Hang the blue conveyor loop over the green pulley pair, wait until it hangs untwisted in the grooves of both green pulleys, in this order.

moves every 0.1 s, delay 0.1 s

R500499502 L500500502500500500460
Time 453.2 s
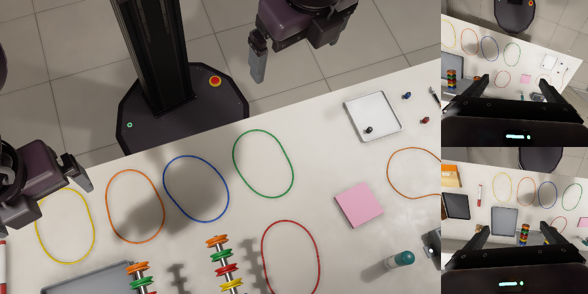C569 R439643284500600500587500550110e386560338 L522631333500600500587500550110e554558402

L497503502500502500460
L492508502500506500460e494497498
L487514501500511500460e492497497
L482519501499515500460e495502492
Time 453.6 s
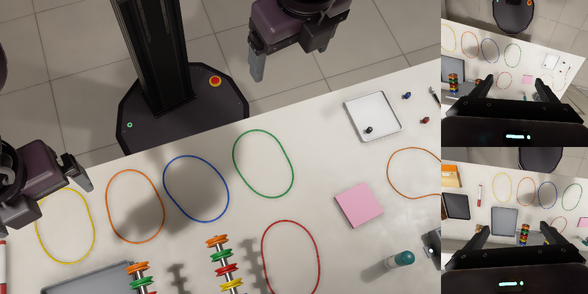C569 R439643284500600500587500550110e386560338 L520634333500600500590500544084e553558402

L480522502500516500460
L480523502500517500460
L481524501499517501464
L481524502500516501500
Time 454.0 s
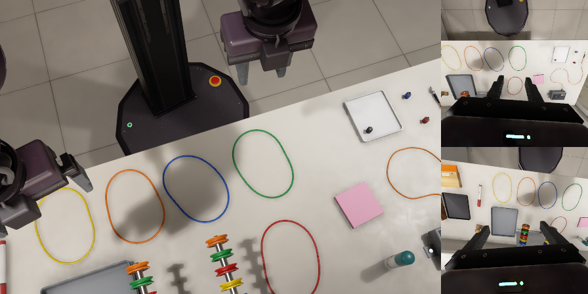C569 R439643284500600500587500550110e386560338 L511644333500600500598500520039e551559397

L482523502500516500500
L482524501499517500500
L482524501499517500500
L483525502500517500500
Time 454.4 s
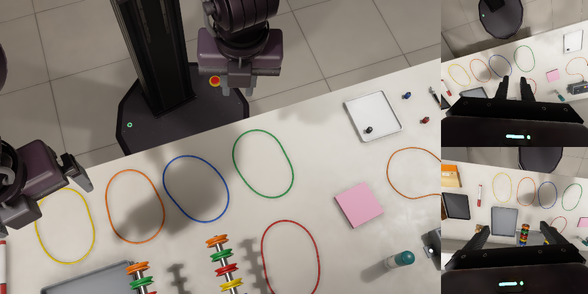C569 R439643284500600500587500550110e386560338 L502655333500600500600500494024e549563391

L483526502500517500500
L484526501499516500500
L485526501500516501500
L485525502500517501500
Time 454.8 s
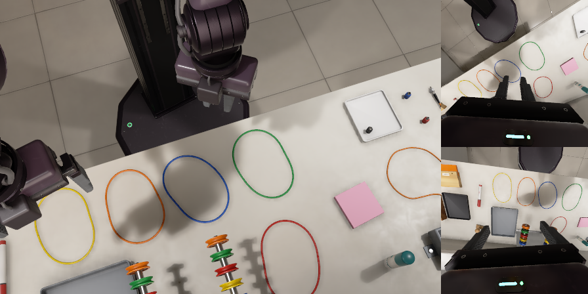C569 R439643284500600500587500550110e386560338 L495667333500600500595500469024e545567384

L486526502499517500500
L487527501499516500500
L487527501500516500500e484510487
L487527502500517500500e483510487
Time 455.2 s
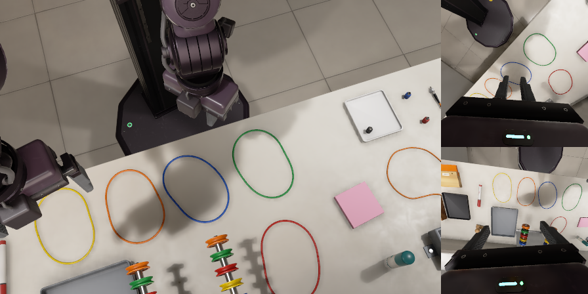C569 R439643284500600500587500550110e386560338 L488679333500600500584500445024e540573378

L488527501499517500500e485512487
L489528501499516500500e485514487
L490528502500516500500
L490528501500517501500e491522487
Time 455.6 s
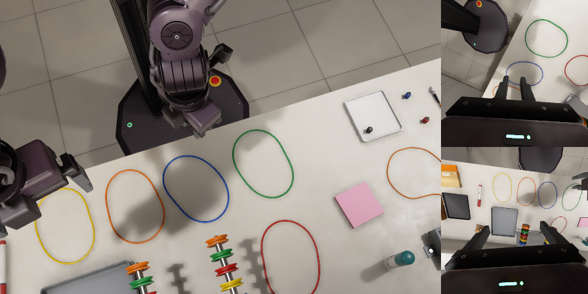C569 R439643284500600500587500550110e386560338 L483692333500600500567500425024e532578372

L491528501499517501500e497529487
L492529502499516500500e498533487
L493529501499516500500e499533489
L493529501500517500500e497534490
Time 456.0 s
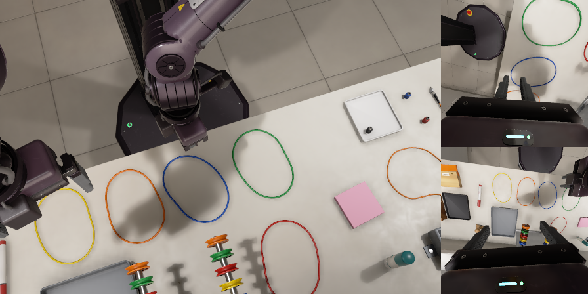C569 R439643284500600500587500550110e386560338 L479706333500600500545500411024e530589367

L494529502500517500500e497535492
L494530502499516500500e497535494
L496525501499514500500e497529496
L498518501499510500500e500523498
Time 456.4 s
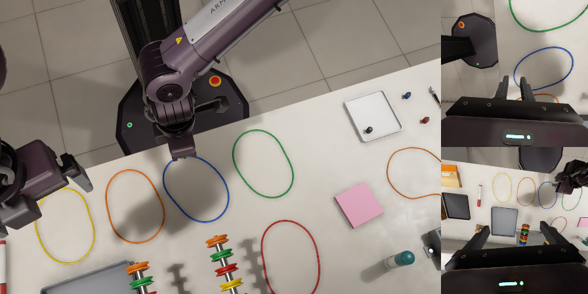C569 R439643284500600500587500550110e386560338 L476719333500600500521500402024e529604363

L499510502499506500500e501515499
L500503502e500507500
Le500503500
hold
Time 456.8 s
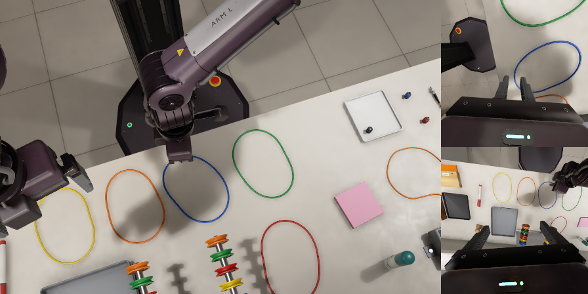C569 R439643284500600500587500550110e386560338 L475723333500600500513500401024e529611363

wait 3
L500499502
hold
hold
L501500502
L500507501e499511499
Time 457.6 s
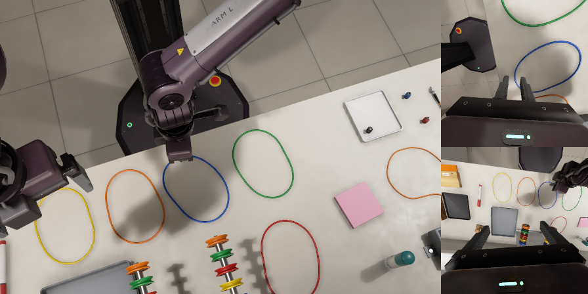C569 R439643284500600500587500550110e386560338 L475723333500600500513500401024e530611363

L500515501500499500500e498521499
L500515501e500520501
L501511502e499516500
L501508501e500512501
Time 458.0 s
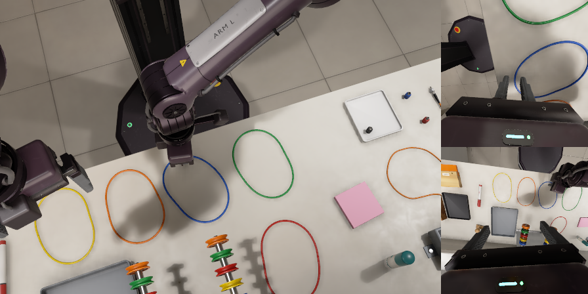C569 R439643284500600500587500550110e386560338 L475729333500600500514500401024e530617363

L500505501500500500500e500512501
hold
hold
hold
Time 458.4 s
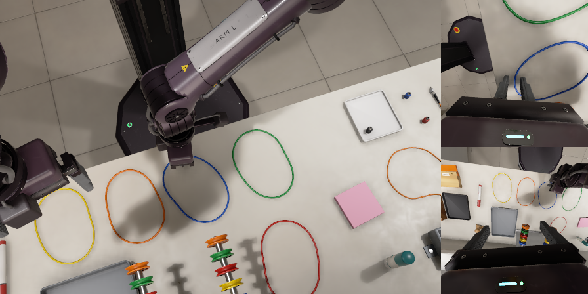C569 R439643284500600500587500550110e386560338 L475730333500600500514500401024e530621364

L501501502500500500476
hold
hold
hold
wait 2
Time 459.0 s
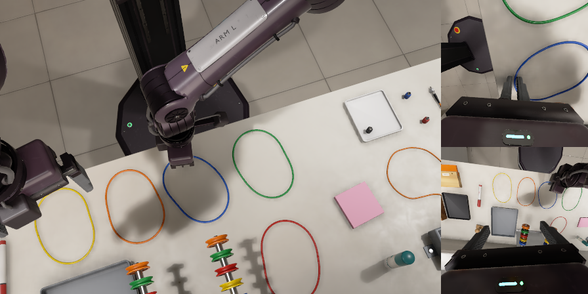C569 R439643284500600500587500550110e386560338 L475730333500600500514500401003e530621364

hold
hold
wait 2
L500492499498500500500e504501501
L501482497497500500500e509499502
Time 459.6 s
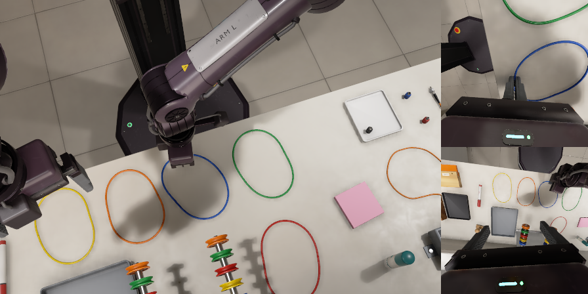C569 R439643284500600500587500550110e386560338 L475730334500600500514500401002e531621364

L502471496496500500500
L502464494495500499500
L504461488491500498500
L505460481488500498500
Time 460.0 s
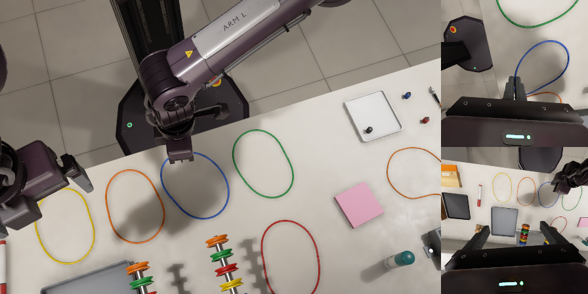C569 R439643284500600500587500550110e386560338 L476719331500600494514494401002e535617364

L507461474485500498500
L509464469482500497500
L510472466482500497500
L509479465483500497500e499487501
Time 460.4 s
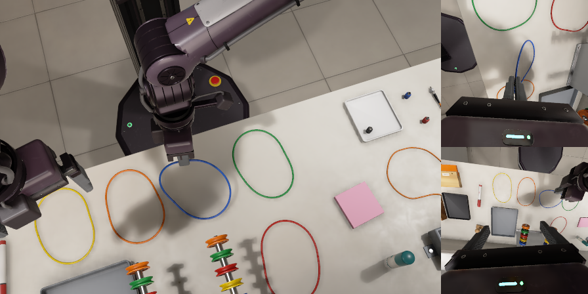C569 R439643284500600500587500550110e386560338 L479702319504596472513471405002e539607365

L509483466484500498500e499489501
L507484469484500498500
L504483475483499498500
L500482481483499498500
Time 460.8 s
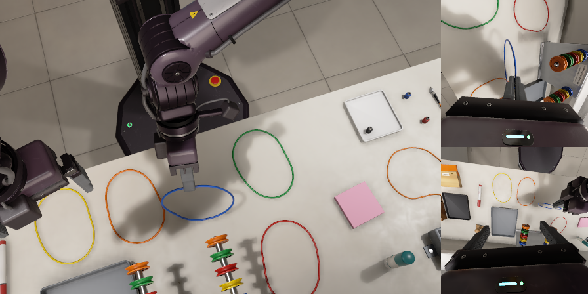C569 R439643284500600500587500550110e386560338 L482694304507586449512448415002e539602366

L497483484485499500500
L494485486487498502500
L490486486491497506500
L485487485494496510500
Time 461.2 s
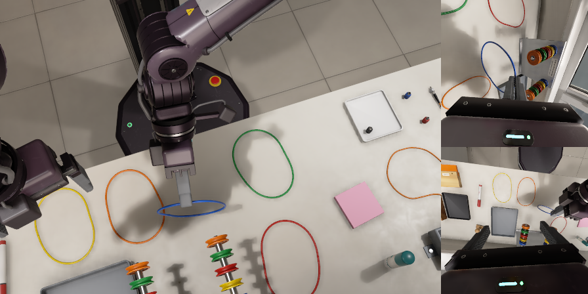C569 R439643284500600500587500550110e386560338 L481686295508572431514430430002e537600366

L481487483496494512500e493506497
L476486482496494514500e490506496
L475487483497494514500e490508496
L478489484497494513500e490510496
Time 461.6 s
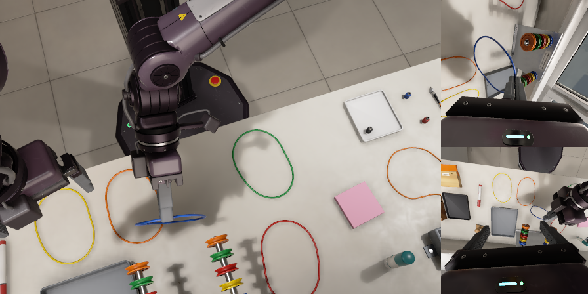C569 R439643284500600500587500550110e386560338 L472681287502568426532430436002e535602365

L484492486498495510500e491509497
L490494488498497508500e494505498
L496497489e496504499
L502500489499500502500e497503499
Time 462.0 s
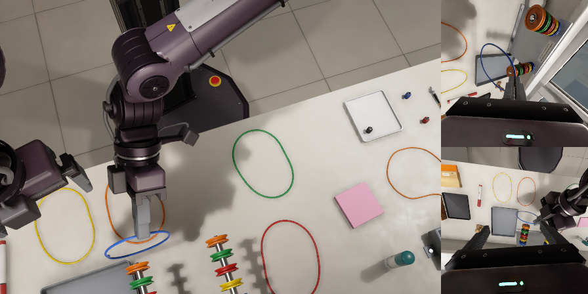C569 R439643284500600500587500550110e386560338 L464677280497565424548435442002e531605364

L505501488499500502500e499504499
L507502486e498505499
L508503485500500501500e497505499
L508503484
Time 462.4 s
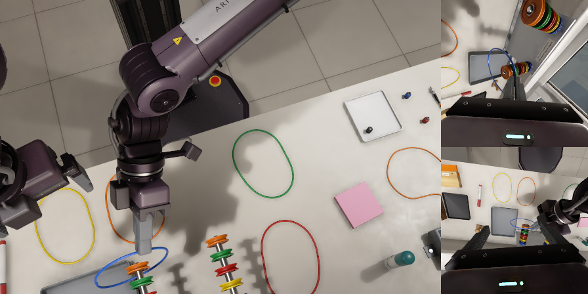C569 R439643284500600500587500550110e386560338 L466678273495564424550435442002e531607363

L508503486
L508502488499500501500
L506501492
L505501496
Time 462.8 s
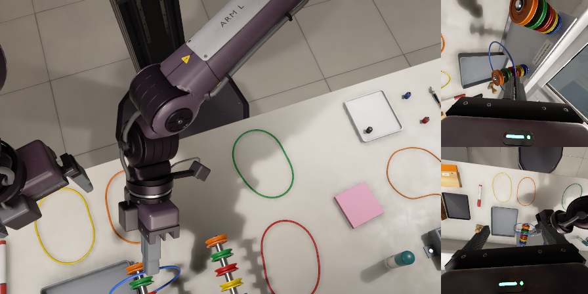C569 R439643284500600500587500550110e386560338 L469680266494564424551436442002e530609363

L502500499
hold
hold
hold
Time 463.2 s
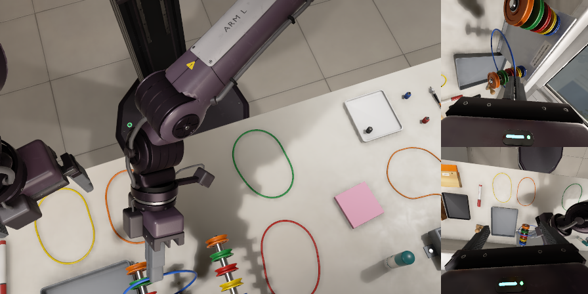C569 R439643284500600500587500550110e386560338 L470681264494564423551436443002e530609363

hold
hold
hold
hold
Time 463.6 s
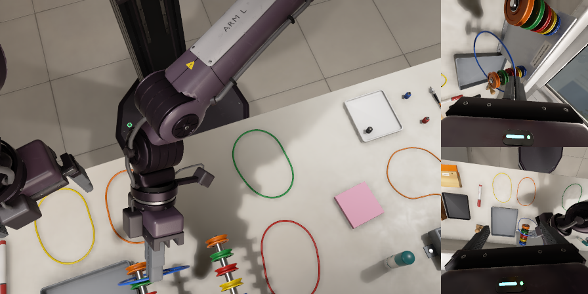C569 R439643284500600500587500550110e386560338 L470681264494564423551436443002e530609363

hold
hold
hold
hold
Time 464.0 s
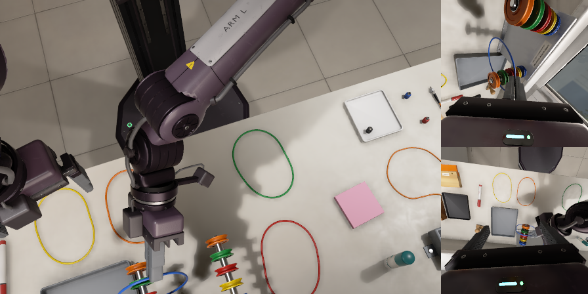C569 R439643284500600500587500550110e386560338 L470681264494564423551436443002e530609363

hold
hold
hold
hold
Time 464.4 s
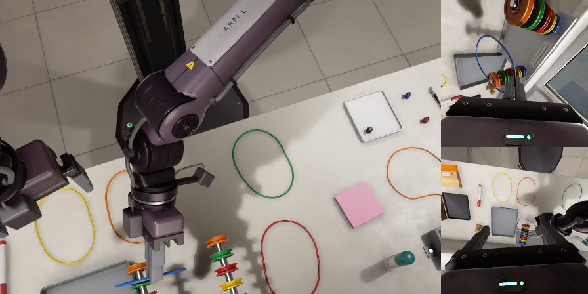C569 R439643284500600500587500550110e386560338 L470681264494564423551436443002e530609363

hold
hold
hold
hold
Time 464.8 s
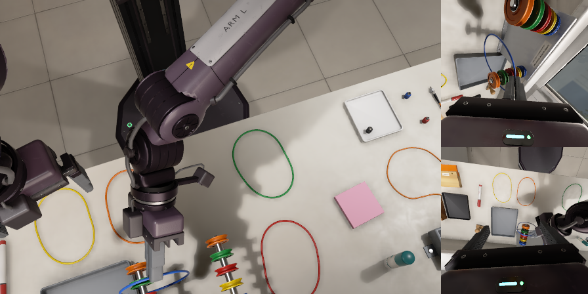C569 R439643284500600500587500550110e386560338 L470681264494564423551436443002e530609363

hold
hold
hold
hold
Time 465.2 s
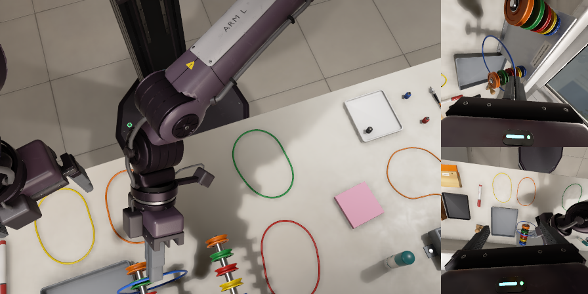C569 R439643284500600500587500550110e386560338 L470681264494564423551436443002e530609363

hold
hold
hold
hold
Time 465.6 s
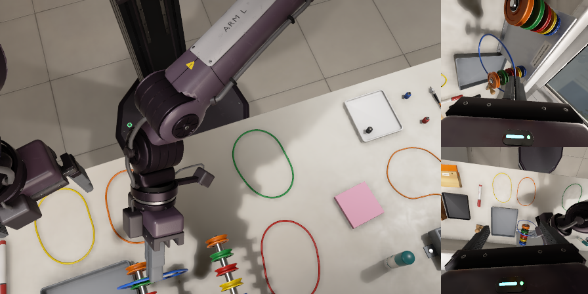C569 R439643284500600500587500550110e386560338 L470681264494564423551436443002e530609363

hold
hold
hold
hold
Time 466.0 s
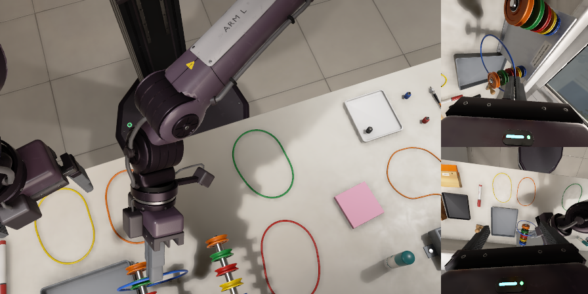C569 R439643284500600500587500550110e386560338 L470681264494564423551436443002e530609363

hold
hold
hold
hold
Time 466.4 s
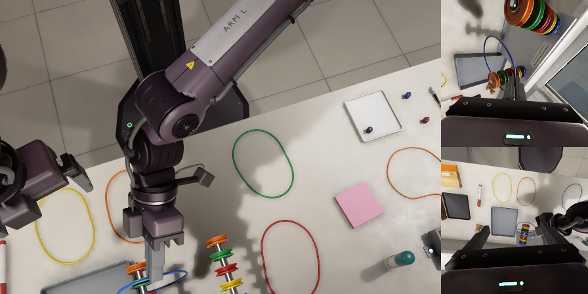C569 R439643284500600500587500550110e386560338 L470681264494564423551436443002e530609363

hold
hold
hold
hold
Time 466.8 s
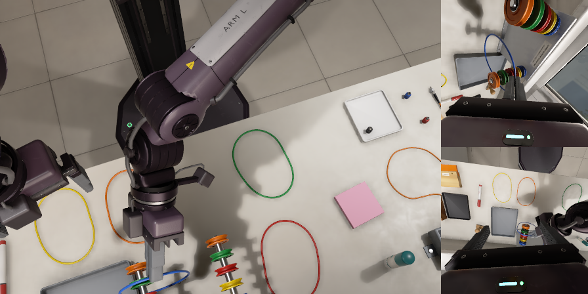C569 R439643284500600500587500550110e386560338 L470681264494564423551436443002e530609363

hold
L503504504
L505510505
L506512504
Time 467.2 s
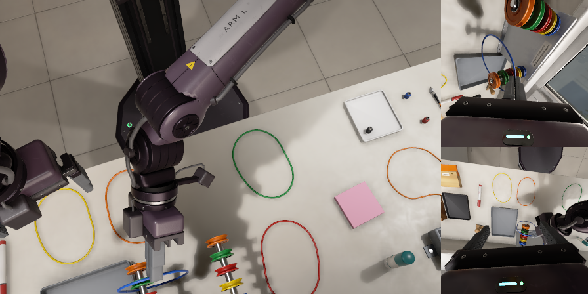C569 R439643284500600500587500550110e386560338 L470681265494564423551436443002e530610363

L505511504
L503509503
L501506502
L501503502
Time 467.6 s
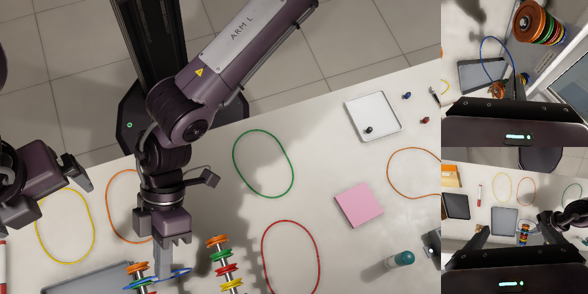C569 R439643284500600500587500550110e386560338 L472687266494564423551436443002e532612363

hold
hold
hold
hold
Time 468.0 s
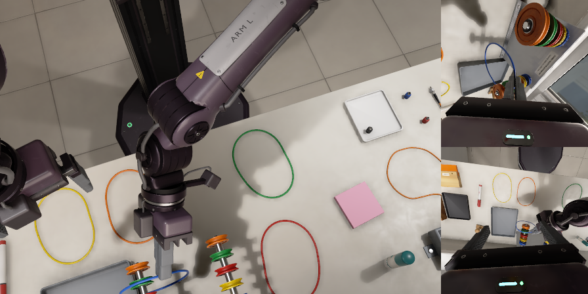C569 R439643284500600500587500550110e386560338 L472688266494564423551436443002e532613363

hold
hold
hold
hold
